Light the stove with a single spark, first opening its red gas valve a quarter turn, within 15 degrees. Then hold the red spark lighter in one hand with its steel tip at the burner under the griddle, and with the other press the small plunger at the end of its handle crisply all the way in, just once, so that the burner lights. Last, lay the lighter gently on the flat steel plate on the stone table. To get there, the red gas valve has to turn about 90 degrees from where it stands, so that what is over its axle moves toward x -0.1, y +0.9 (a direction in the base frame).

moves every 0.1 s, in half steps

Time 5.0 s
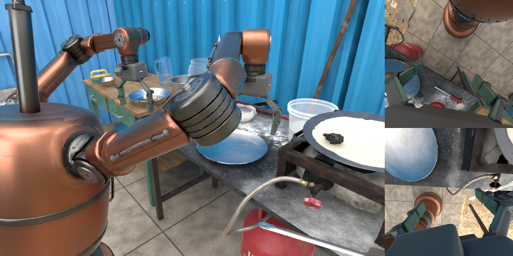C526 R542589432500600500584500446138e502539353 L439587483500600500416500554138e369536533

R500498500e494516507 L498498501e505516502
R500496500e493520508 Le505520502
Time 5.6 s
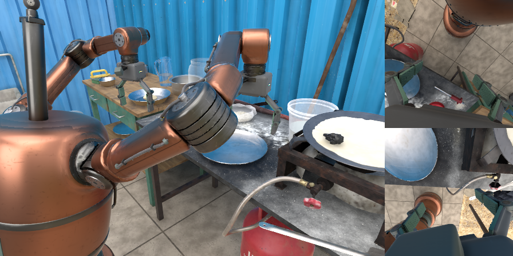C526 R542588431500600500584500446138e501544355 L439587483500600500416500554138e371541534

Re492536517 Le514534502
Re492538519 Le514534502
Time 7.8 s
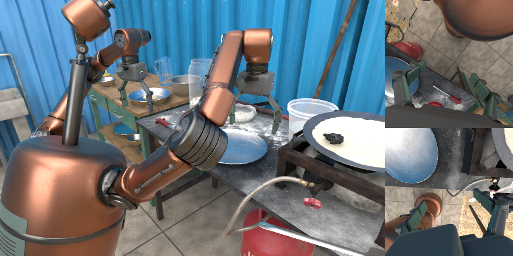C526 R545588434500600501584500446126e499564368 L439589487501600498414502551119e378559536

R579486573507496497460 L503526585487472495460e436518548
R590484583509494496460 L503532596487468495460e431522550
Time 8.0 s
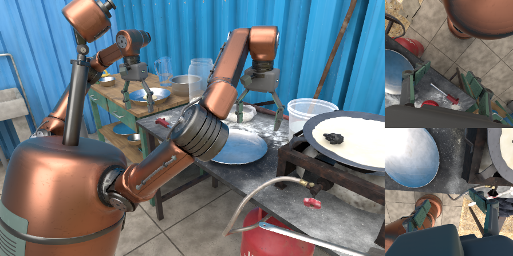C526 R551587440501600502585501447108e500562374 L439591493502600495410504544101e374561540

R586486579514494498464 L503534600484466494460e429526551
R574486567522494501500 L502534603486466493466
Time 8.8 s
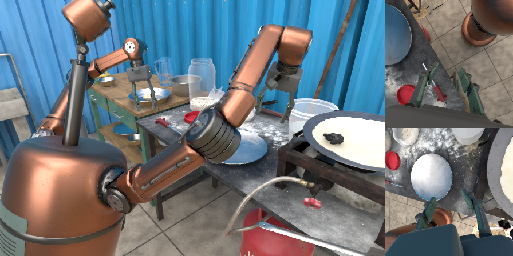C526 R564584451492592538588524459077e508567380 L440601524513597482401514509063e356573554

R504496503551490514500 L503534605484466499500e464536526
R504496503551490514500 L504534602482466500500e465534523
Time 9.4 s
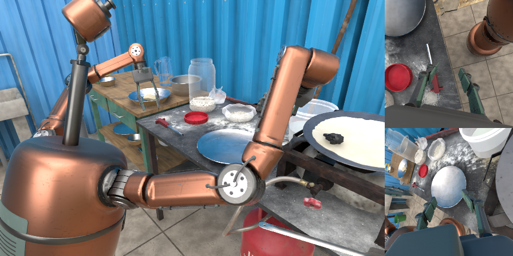C526 R565583452481573566587543477077e525599374 L441608545518594473402514484063e349581560

R495492461544500508500e541646521 L502532598483468501500
R494490426544508504500e519636493 L503532600482468500500
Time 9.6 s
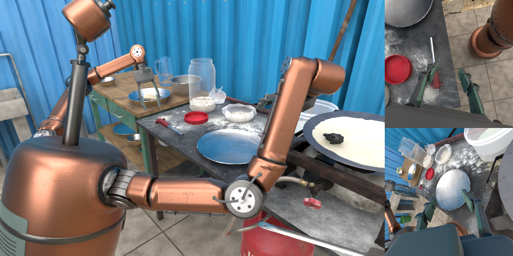C526 R564582450479562576586548485077e529611377 L441611554521593469404513474063e349584561

R491488396542516500500e499624465 L504534602480468500500
R487486369540522496500e486612447 L501536601480468500500
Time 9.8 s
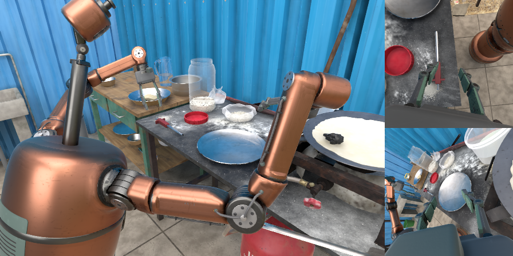C526 R564582445481555581586550487077e530621376 L441613560523592467406511467063e348586562

R488494357538524495500e474600431 L502538594480468500500
R493508355533524495500e462592419 L502544588481468502500
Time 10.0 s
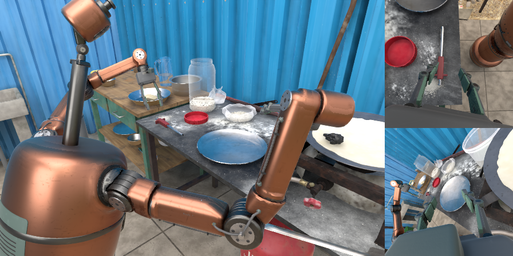C526 R563581435487546588585550486077e529629371 L441615567525590464409509459063e349589563

R502528360528520498500e451584410 L503546576481468502500
R510550367523518498500e441580404 L501548568482470504500
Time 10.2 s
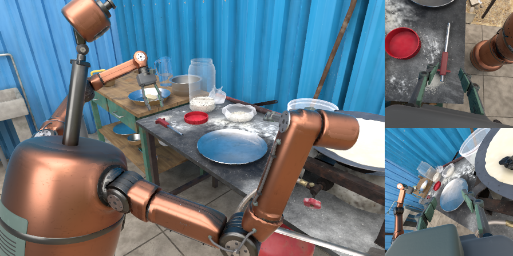C526 R563583422494537593585551485077e526636365 L442619575529587461414506450063e350592564

R520570378520514500500e431576400 L501544555484474503500
R528588385515512499500e424568399 L502536541486480502500
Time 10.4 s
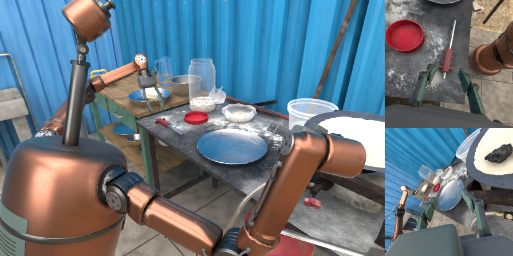C526 R565589413498532595584552485077e521643358 L442623579530586459417502444063e350595565

R533594387515510499500e413556395 L500522524
R533598387513510500500e407544396
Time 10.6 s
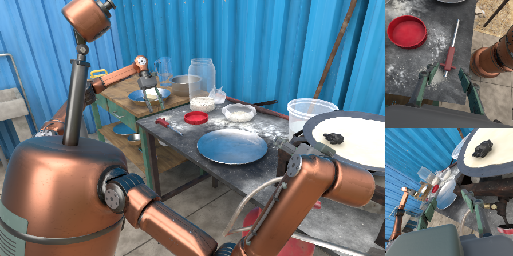C526 R567596405500528596584552485077e515648350 L442625581532585457419500441063e351596565

R536602388513510500500e407530400 L500504504
R535602386513510500500e417530422
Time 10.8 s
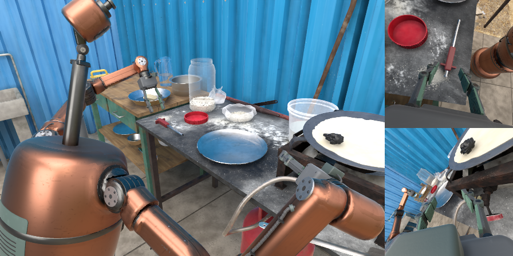C526 R570602399502525597583553485077e508651342 L442625581532585457420500441063e351597565

R536602388515510499500e436534448
R534602389516510501500e444532460
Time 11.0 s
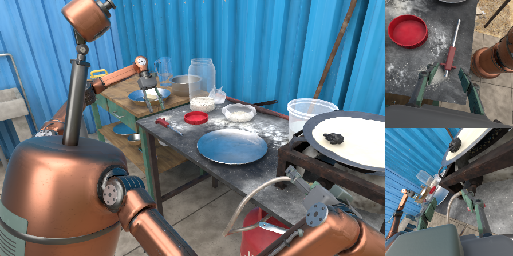C526 R573611388505520598583554485077e502653337 L442625581532585457420500440063e351597565

R535598395514510502500e454522469 L500500500
R530590404512508501500e466516479
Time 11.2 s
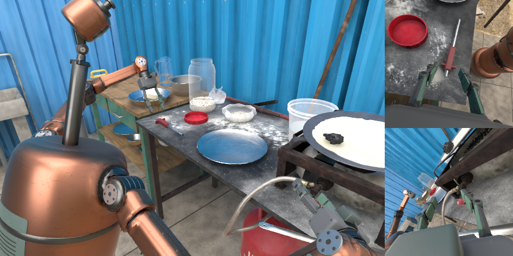C526 R575615383506516599583554487075e499655335 L442625581532585457420500440063e351597565

R525588413506508504500e475512485
R519588414502508508500
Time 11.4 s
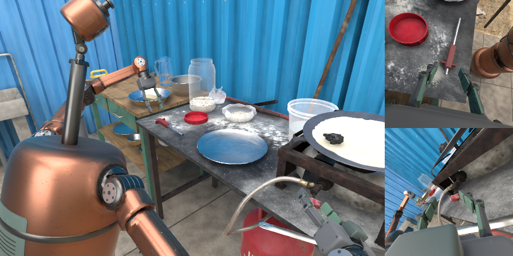C526 R578624376508512599583554487076e498656335 L441626582532585457420500440063e350597565

R512560437
L500498500500500500500
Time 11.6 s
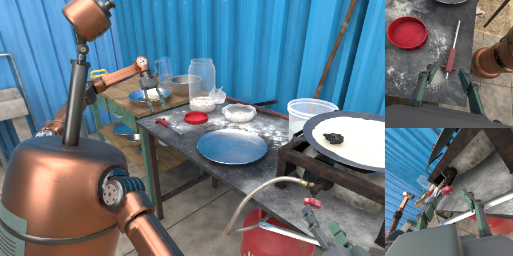C526 R579628370510511599582555486077e496658333 L443625580531585457419500441063e352597565

R500502500 L490500507
R503502505 L493498503
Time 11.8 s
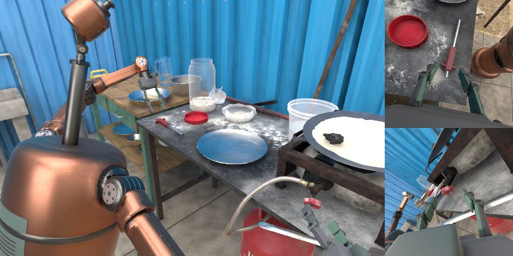C526 R579628371509512599582555486077e496657333 L442625581532585457420500440063e351597565

R502502504498500501500
R499498503 L496500502
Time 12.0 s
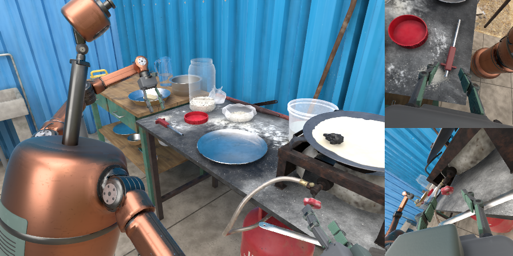C526 R579628371509512599582556486077e496657334 L442625581532585458420500440063e351597565

R499498498 L500500500
L499500498500500500494
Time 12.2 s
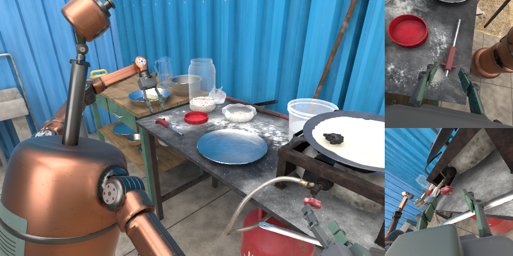C526 R579628371509512599582556485077e496657334 L442625581532585457420500440063e351597565

R498498496 L503508492
L509522482500500500484
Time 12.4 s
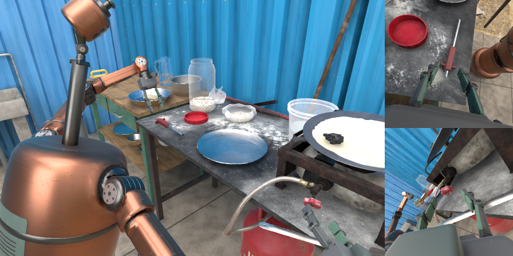C526 R579628371509512599582556485077e496657334 L442625581532585457420500440058e351597565

L517542470
L524562458
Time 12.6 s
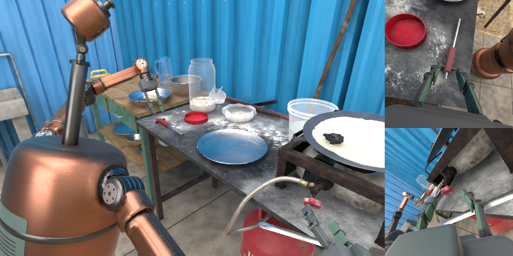C526 R579628371509512599582556485077e496657334 L443629579532585457420500440047e350598566

L527568454
L526566457
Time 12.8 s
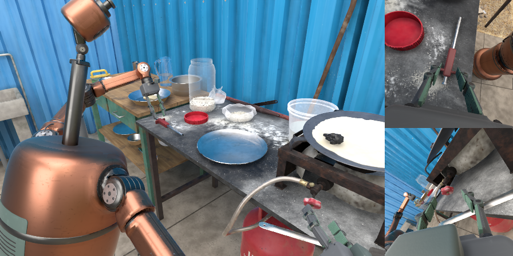C526 R579628371509512599582556485077e496657334 L446634575532585458420500440047e349600566

L521554466
L515544475500502500460
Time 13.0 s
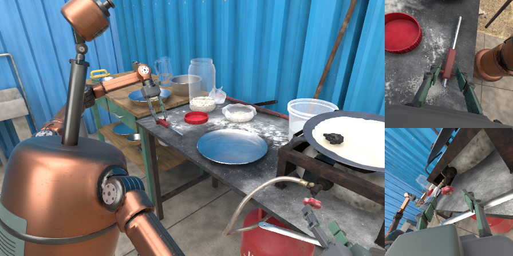C526 R579628370509512599582555485077e496657334 L447635572533584457420501440047e349601567

L509548487501500502490
L505548496502500504490
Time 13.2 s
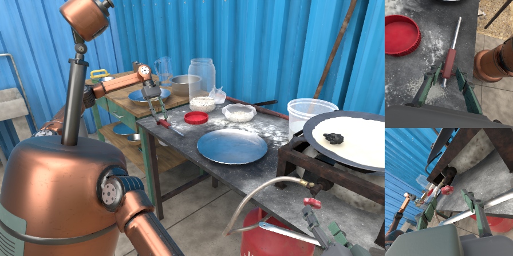C526 R579628370509512599582556485077e496657333 L448635571533584457420501441043e349602567

L503548501502500504490
L500548504502500504490
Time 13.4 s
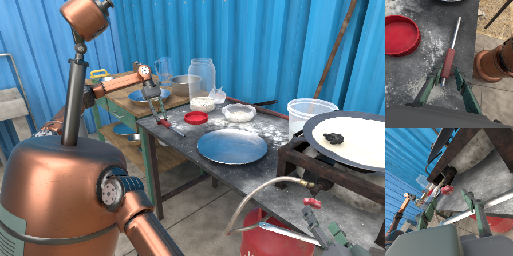C526 R579628370509512599582556485077e496657334 L448635571533584457420501441038e349602567

L500548504502500504490
L500548504502500504490
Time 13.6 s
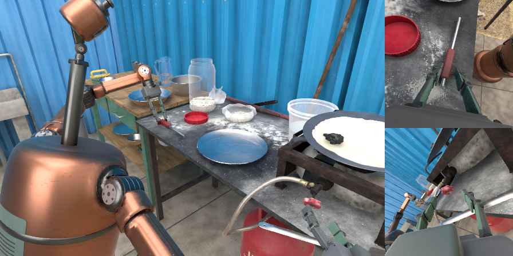C526 R579628370509512599582556485077e496657334 L448635571533584456420501441037e349602567

L500548504503500505490
hold
L500548504503500505500
hold
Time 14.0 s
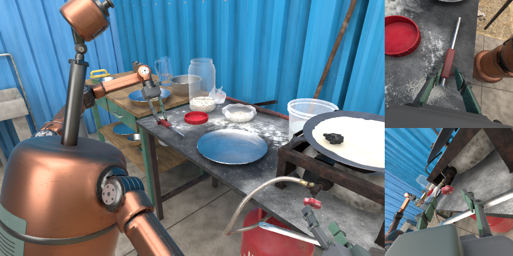C526 R579628370509512599582555485077e496657334 L448635571533583456420501441037e349602567

hold
L502522504503500505511
L502498504
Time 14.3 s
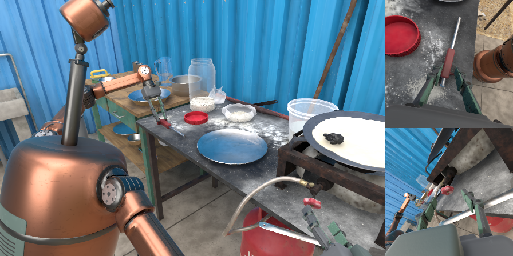C526 R579628370509512599582555485077e496657334 L448635571533584456420501441038e349602567

L506490499
L508488494502502504500
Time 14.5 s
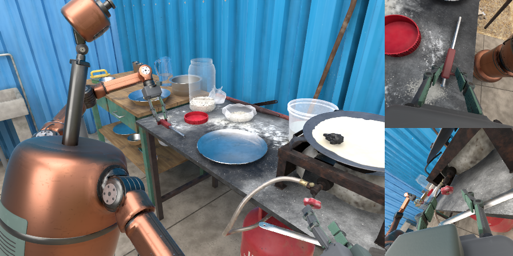C526 R579628371510512599582556485077e496657333 L449635571532584457419500441047e350602567

L514488487e513484494
L517492481
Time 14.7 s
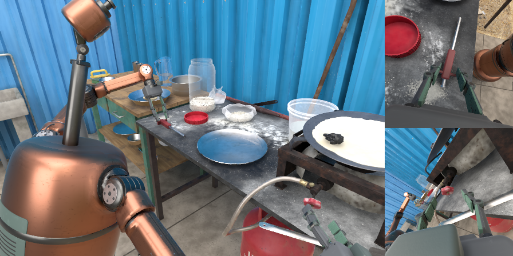C526 R579628371509512599582555485077e496657333 L449635571531585457419500441048e351601566

hold
L509500491500502500500
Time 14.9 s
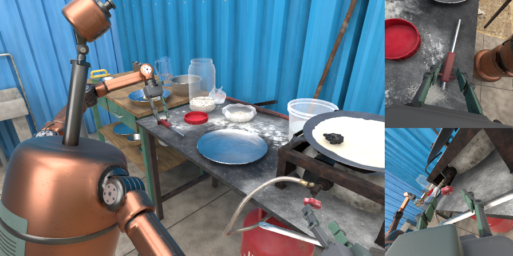C526 R579628371509512599582556485077e496657334 L451634569531585457419500441048e352600566

hold
hold
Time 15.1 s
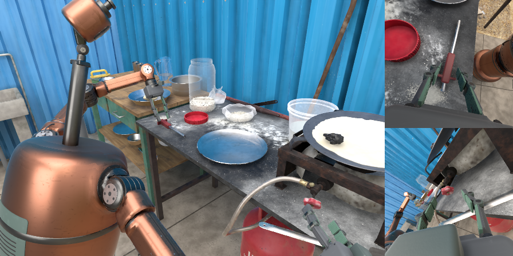C526 R579628371509512599582556485077e496657334 L451634568531585457419500442048e352599566

L500502500
hold
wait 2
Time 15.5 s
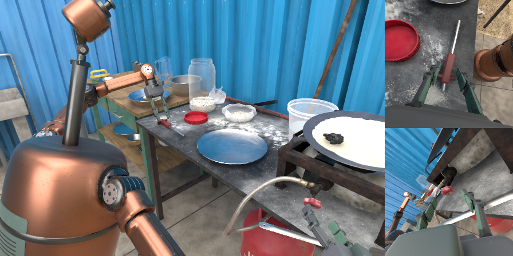C526 R579628371509512599582556485077e496657334 L451634568531585457419500442048e353600566

L499514498
L501528497
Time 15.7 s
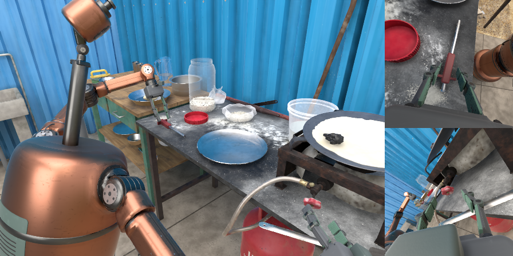C526 R579628371509512599582556485077e496657334 L451634568531585457418500442048e353600566

L501536497
L501536497
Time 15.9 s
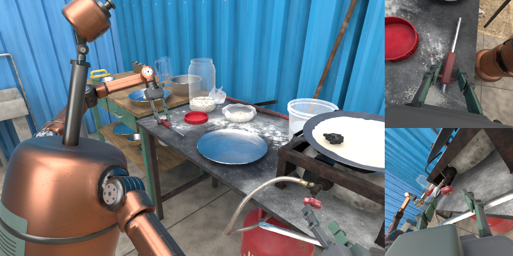C526 R579628371509512599582556485077e496657334 L452638568531585457418500442048e352601566

L501524497
hold
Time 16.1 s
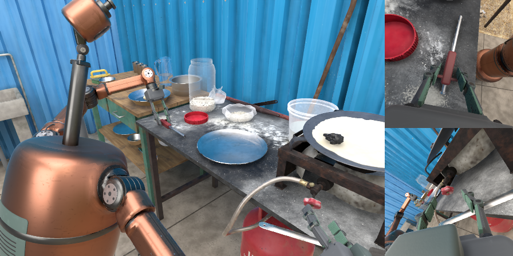C526 R579628371509512599582556485077e496657334 L452639568531585457418500442048e352602567

hold
L500504500500500500460
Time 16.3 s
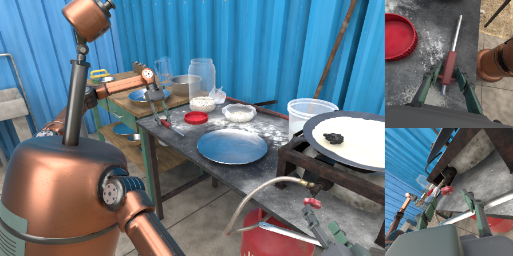C526 R579628371509512599582556485077e496657334 L452640568531585457419500442048e352602567

L500502500500500500460
L500502500500500500460
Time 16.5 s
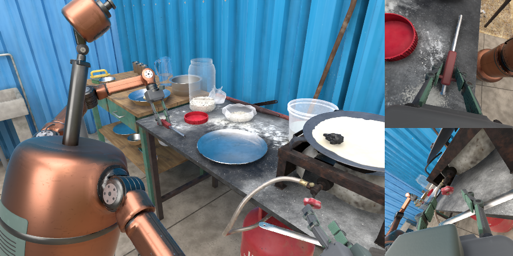C526 R579628371509512599582556485077e496657334 L452640568531585457419500442037e352602567

L500500500500500500460
hold
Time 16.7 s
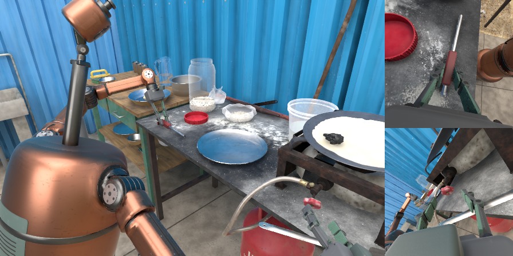C526 R579628371509512599582556485077e496657334 L452640568531585457419500442026e352602567

hold
hold
